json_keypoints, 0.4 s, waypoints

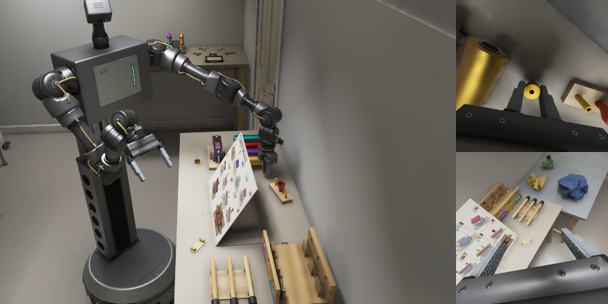R 556 -200 1197, 73 -6 -68, -8 -100 0, 106. L 619 413 897, 0 0 -100, 90 -44 0, 27. Base. Camera 1453 -922 1968, -53 66 -53, 78 63 0
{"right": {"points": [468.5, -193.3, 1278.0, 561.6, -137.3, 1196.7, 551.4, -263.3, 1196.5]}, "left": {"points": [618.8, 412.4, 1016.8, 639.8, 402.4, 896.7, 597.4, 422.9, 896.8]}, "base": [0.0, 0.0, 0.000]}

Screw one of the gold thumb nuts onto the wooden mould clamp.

{"right": {"points": [468.0, -192.8, 1278.5, 561.1, -136.9, 1197.2, 550.9, -262.9, 1197.2]}, "left": {"points": [601.5, 407.6, 1109.2, 610.8, 404.0, 989.2, 591.7, 410.2, 989.3]}}
